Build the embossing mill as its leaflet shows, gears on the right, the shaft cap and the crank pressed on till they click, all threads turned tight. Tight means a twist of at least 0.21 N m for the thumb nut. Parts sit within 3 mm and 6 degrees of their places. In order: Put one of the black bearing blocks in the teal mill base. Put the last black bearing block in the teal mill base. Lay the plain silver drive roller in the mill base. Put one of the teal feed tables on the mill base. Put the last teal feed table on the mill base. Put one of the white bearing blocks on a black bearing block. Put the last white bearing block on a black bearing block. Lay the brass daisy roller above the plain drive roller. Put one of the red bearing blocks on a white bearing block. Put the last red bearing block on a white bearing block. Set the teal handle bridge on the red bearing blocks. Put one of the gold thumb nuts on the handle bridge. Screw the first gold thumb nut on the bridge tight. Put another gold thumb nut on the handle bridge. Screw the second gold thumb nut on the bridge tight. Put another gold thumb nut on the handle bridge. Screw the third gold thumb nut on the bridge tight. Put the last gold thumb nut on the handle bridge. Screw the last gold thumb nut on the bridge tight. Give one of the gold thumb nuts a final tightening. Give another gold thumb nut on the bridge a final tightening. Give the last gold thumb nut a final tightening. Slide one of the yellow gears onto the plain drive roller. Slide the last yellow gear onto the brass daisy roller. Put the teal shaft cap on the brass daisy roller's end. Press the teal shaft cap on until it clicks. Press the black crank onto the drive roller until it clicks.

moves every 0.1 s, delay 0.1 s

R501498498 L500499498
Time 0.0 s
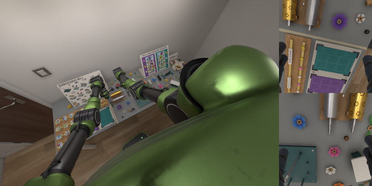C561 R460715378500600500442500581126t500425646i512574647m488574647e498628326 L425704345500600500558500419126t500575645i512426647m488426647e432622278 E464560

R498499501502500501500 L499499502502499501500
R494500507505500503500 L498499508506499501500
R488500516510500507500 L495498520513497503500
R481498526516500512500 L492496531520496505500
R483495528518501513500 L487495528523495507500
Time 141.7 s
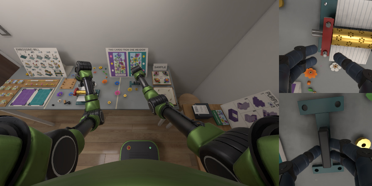C558 R492690404500600500504500400010t500486644i512513646m488513646e526625307 L390663369503600502400503499027t500522646i512478646m488478646e429641292 E500557

hold
hold
R500490498 L500491489500507501500t500506500i500494501m500494501
R498479496 L499484478500514501500
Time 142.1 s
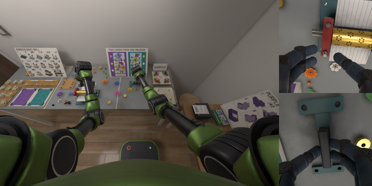C558 R492689404500600500504500400010t500486644i512513646m488513646e526625307 L390663369502600502400502501029t500523646i512478646m488478646e429641291 E500557

R490460487 L497480462500524502500i500495500m500495500
R481444476500500500500 L495482454499530502500
R468432461499501500500 L496488459499526502500
R458428450 L498493473499517502500
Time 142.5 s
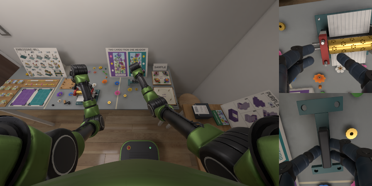C558 R487674398500600500503500400010t500486644i512513646m488513646e524628303 L389657356501600501404501529039t500528646i512473646m488473646e429647281 E500557

R450429443499502500500 L499497487500508501500
R448433439498502500500
R447445438498502500500
R448459438498502500500
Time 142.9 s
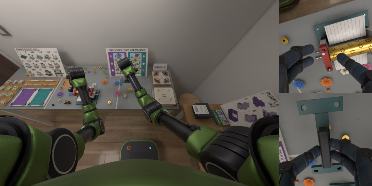C558 R470652380500600499501499400010t500486644i512513646m488513646e516629296 L388657353500600501407500536039t500528646i512473646m488473646e430648278 E500557

R454476445
R462488454499502500500
R475495469
R486498482499501500500
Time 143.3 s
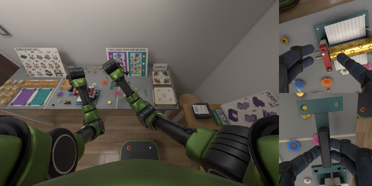C558 R456647363500600498499498400010t500486644i512513646m488513646e509630291 L388657353500600501407500536039t500528646i512473646m488473646e430648279 E500557

R494498492
hold
hold
hold
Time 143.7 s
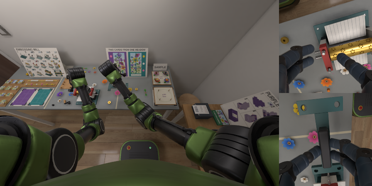C558 R454647362500600498499498400010t500486644i512513646m488513646e508629290 L388657353500600501407500536039t500528646i512473646m488473646e430648279 E500557

hold
L501499499 B501505500
B502513500
B504523500
B506533500
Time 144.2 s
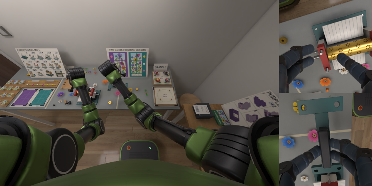C558 R454646362499600498499498400010t500486644i512513646m488513646e506629290 L387656354500600501407500536039t500528646i512473646m488473646e428648279 E500557

B508542500
B509548500
B509554501
B510558501
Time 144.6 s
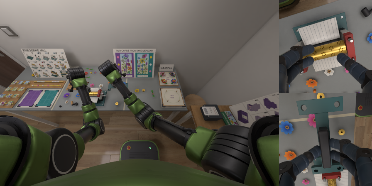C558 R454647362500600497499497400010t500486644i512513646m488513646e511629289 L388657353500600501407500536039t500528646i512473646m488473646e433648278 E500557

B511561500
B511562500
B510561500
B510559501
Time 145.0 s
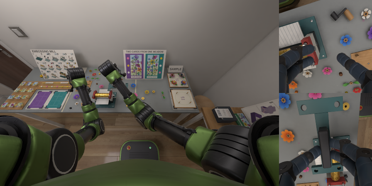C558 R455647362500600497499497400010t500486644i512513646m488513646e511629289 L389657353500600501407500536039t500528646i512473646m488473646e434648278 E500557

B510556501
B509551500
B508543500
B506535500
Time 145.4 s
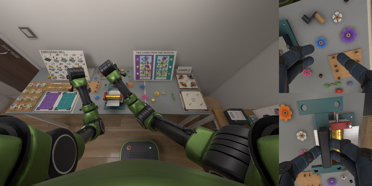C558 R455647362500600497499497400010t500486644i512513646m488513646e509629290 L389657353501600501407500536039t500528646i512473646m488473646e431648278 E500557

B505527500
B503518500
hold
hold
